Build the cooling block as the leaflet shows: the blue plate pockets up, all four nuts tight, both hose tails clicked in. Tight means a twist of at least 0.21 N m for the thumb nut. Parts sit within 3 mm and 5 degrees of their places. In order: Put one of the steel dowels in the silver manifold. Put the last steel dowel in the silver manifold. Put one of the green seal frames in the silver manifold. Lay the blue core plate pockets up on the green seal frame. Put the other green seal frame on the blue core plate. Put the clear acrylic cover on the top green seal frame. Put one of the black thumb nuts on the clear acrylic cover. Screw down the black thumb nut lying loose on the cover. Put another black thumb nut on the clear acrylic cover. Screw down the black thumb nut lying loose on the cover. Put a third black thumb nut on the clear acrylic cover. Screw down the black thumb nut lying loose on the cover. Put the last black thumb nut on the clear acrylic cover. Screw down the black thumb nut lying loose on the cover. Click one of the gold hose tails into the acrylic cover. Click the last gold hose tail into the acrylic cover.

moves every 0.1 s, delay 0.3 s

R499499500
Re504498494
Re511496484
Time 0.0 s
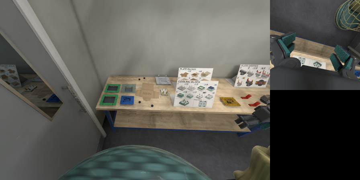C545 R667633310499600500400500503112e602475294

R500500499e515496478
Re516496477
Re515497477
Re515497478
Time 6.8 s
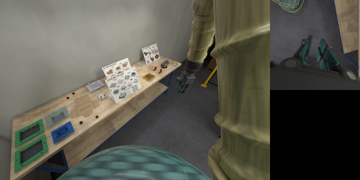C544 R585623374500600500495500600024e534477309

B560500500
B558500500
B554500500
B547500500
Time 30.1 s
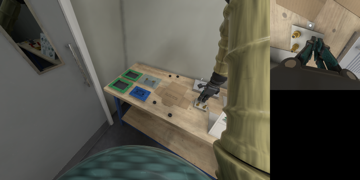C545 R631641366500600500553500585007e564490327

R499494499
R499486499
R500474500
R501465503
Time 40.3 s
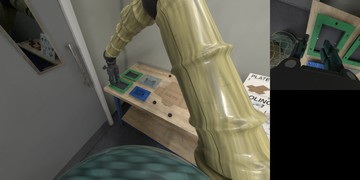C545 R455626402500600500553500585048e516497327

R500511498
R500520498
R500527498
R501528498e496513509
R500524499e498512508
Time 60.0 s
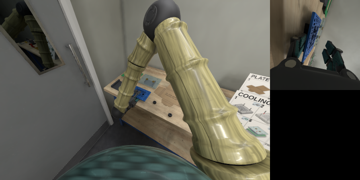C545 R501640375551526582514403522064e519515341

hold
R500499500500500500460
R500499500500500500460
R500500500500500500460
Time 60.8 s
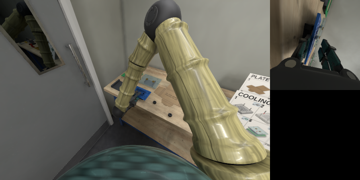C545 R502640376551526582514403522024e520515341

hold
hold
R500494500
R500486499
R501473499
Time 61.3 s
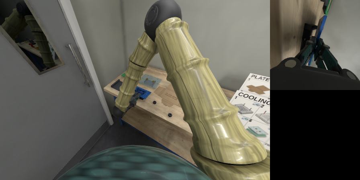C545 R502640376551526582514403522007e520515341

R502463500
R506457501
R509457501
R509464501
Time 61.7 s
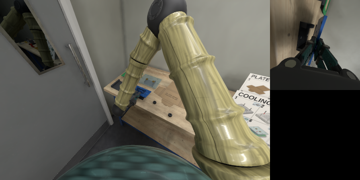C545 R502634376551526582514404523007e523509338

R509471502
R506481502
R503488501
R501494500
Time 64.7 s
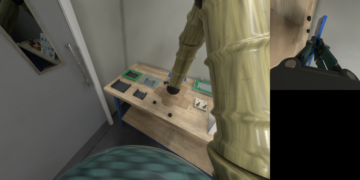C545 R593623410546527584513404524007e548492330

R560493484501502499500e510509507
R556492482500503500500e510507506
R549493482500503500500e510506505
R543492483501503499500e510506505
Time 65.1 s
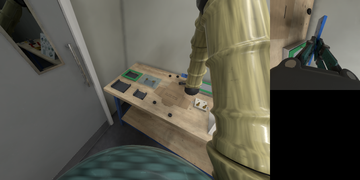C545 R622622407547528584514404524007e553496333

R536493484501503499500e508506504
R528494486e506504503
R521495489e504503503
R513496493501501499500e502502502
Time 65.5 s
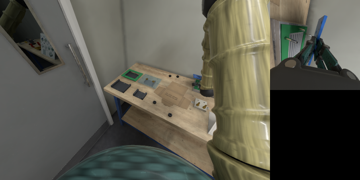C545 R644619399549528582515404524007e558498335

R505497497e500501501
hold
hold
hold
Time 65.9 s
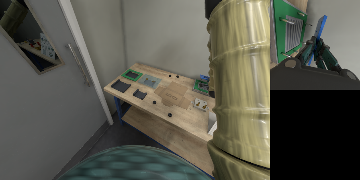C545 R654618395551528581515404524007e561499336

R500499500500500500500
hold
R499499499
R499500499
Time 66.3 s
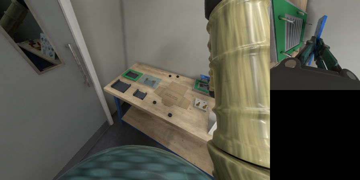C545 R654617395551528581515404524007e561499336

R500501498
R501502498
R502503497
R501503497
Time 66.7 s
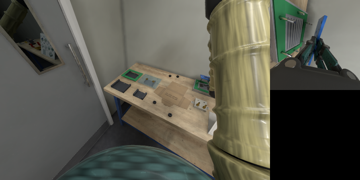C545 R654618395551529581515404524007e561499336

R501503497
R501503497
R501504497
R501504497
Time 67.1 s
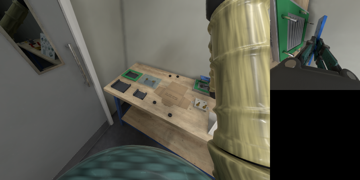C545 R655619394551529581515404524007e563500336

R501504498
R500504499
R500504500e499506505
R499504500
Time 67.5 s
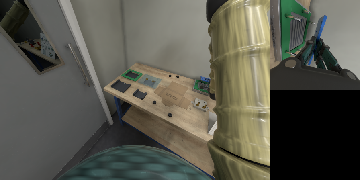C545 R655621393551529581515404524007e564502337

R499504500
R500504500
R500505500
R499505500
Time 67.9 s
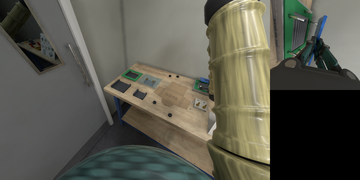C545 R656624392551529581515404524007e564504339

R499504499
R499504499
R499504500
R500504500
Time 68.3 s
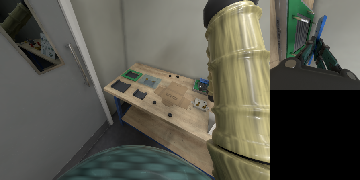C545 R656627393551529581515404524007e565506340

R500504500
R499504499
R499504499e498506504
R499504500
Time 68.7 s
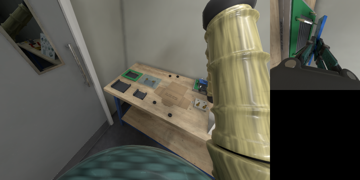C545 R656629393551529581515404524007e566507341

R500504500
R500504500
R500504500
R499504500
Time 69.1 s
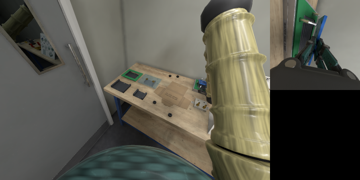C545 R656631393551529581515404524007e566510342

R499504499
R499503499
R500502500
hold
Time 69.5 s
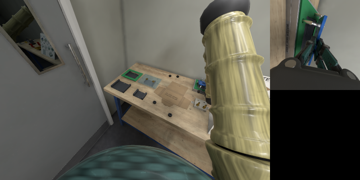C545 R656633393551529581515404524007e567511343

hold
R499499499500500500521
R499500499499500501500
R500500500
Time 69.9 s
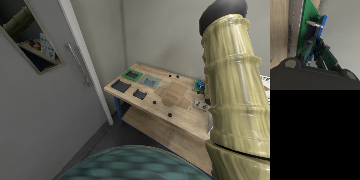C545 R656635393551528581515404524007e568513344

R500499500500500500500
hold
hold
hold
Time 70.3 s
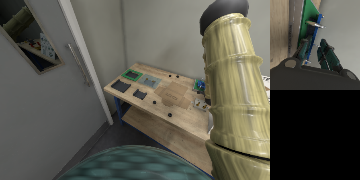C545 R656635393551529581515404525028e568512344

R499500499498500501500
R498502498497500503500
R498501497494500504500e498490494
R498501497492501505500
R498500497491500506500
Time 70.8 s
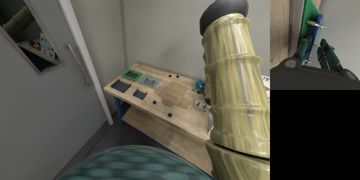C545 R656635393551530581516405526028e568512344

R498499498491500506500
R499499498491500506500
R499499499490500506500
R499499499490500506500
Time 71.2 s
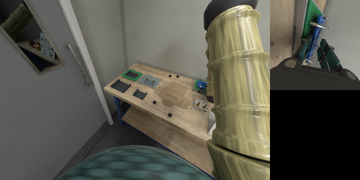C545 R655636391549542577522409535028e568507340

R500499500491500507500e511483485
R500499500491500507500
R500499500491500506500
R500499500491500506500
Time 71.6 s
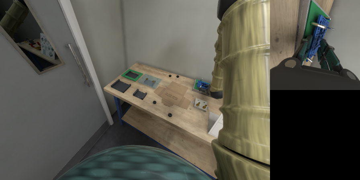C545 R655636391545556570530417548028e571499334

R499499500491500506500
R499500500490500506500
R499500500490500506500
R500500499491500506500
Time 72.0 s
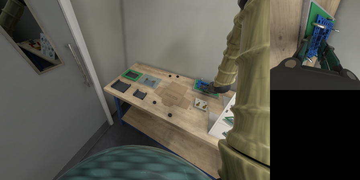C545 R655636391539569561537427558028e578492327

R499499499491500507500
R499496498491500507500
R499494498491500506500
R498492498491500505500
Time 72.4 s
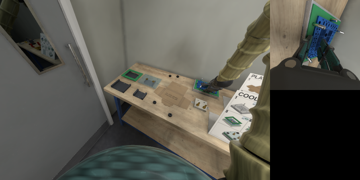C545 R655636391533580551543440567028e590487318

R497491498492500505500
R498493498495500504500
R499496499497499503500
R500498500
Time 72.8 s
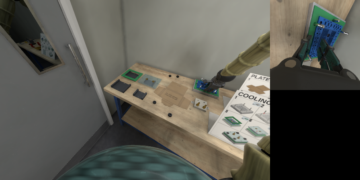C545 R654634390525588539548453575028e605485307

hold
hold
hold
hold
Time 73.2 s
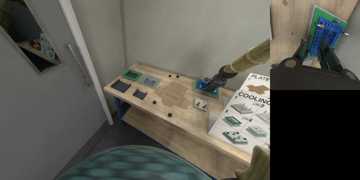C545 R654632390521592534549460577028e612485301

R499493500
R499485500
R498471500
R493462501499500500520e498483477
R479463506498500501500e489483483
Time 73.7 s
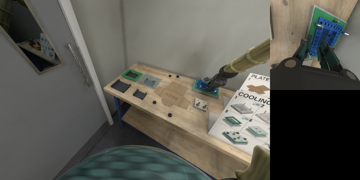C545 R654631390521592534549460577028e612484300

R464473512498501501500e479486496
R453486516497500501500
R448497517496500502500
R447502517497500502500
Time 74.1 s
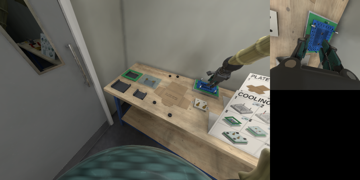C544 R650618391521592533549461578048e610478293

R447502517497500502500e472500518
R447502517497500503500
R448502517497500503500
R448503517497500502500
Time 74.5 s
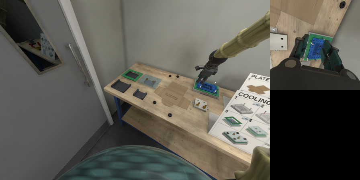C545 R629615398519594529550465579048e596475299

R447503517497499502500e476504516
R447501517497499502500e480505514
R448501516497500503500
R448502516497500503500
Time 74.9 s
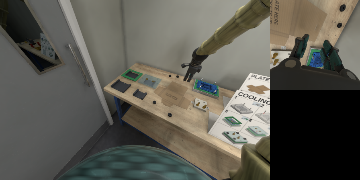C545 R606616405516596525552471580048e584475306

R447502517497500502500
R448503517497500502500e478509515
R448502517498500503500e482510515
R449502516498499503500e480510515
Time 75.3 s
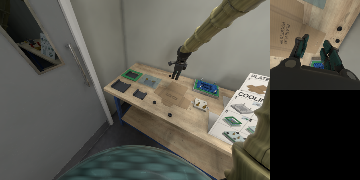C544 R583616412513597520552476582048e573478313

R448502517497499502500e477511515
R447503517497500502500e477514516
R447502517497500503500e477514515
R448502516497500503500e477515515
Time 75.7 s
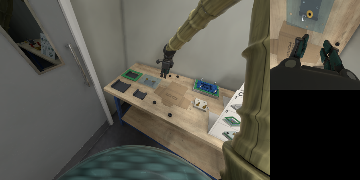C545 R560618420510598516553481583048e562482319

R448502517497500502500e477516515
R447503517497500502500e477518516
R447502517498500502500e476519515
R448502517498500502500
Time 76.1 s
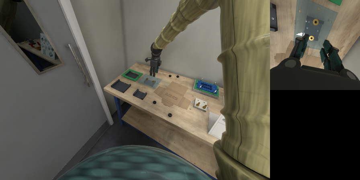C545 R538618427507599511553487584048e552488326

R448502516497499503500
R447503516497499503500
R448503517497500502500
R450502516498500502500e477528515
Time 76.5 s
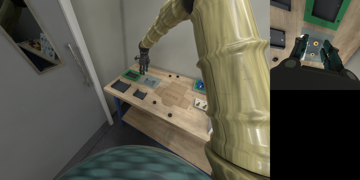C545 R515619434505600507554492584048e541496333

R454502515498500502500e481527514
R464506511498500502500e484525512
R475509508
R486511504500500501500
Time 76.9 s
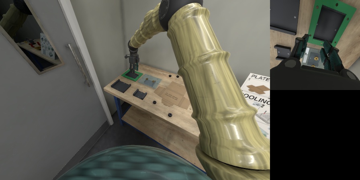C545 R493620441502600502553498585048e530508339

R496509501
R501506500
hold
hold
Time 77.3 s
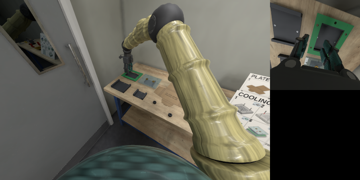C545 R481624445501600499553500585048e523517343

hold
hold
R500505499500500500497
R500511499
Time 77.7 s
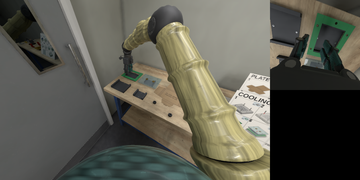C545 R481626445500600499553500585048e524518344

R499521498
R500527497
R500528497
R499523498501499500500
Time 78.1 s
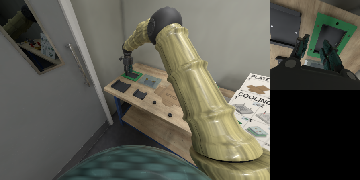C544 R481629445500600500553500585045e523519344

R499517499
R500509500
R500504500
hold
